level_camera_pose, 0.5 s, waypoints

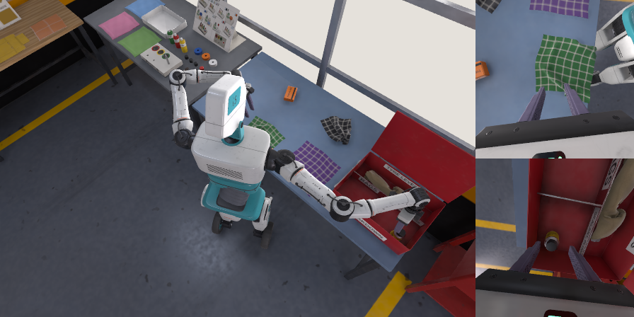R 653 1347 372, 13 98 -13, 71 0 70, 74. L -37 1338 1055, 22 97 -13, -51 0 -86, 50. Base. Camera 1489, -7 87 48, 100 8 0
R663837343513598487571500570074 L491834514522597487449500414050 B500500500

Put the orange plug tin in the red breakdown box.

R650827365512598488571500571074 L491834514522597486448500415050
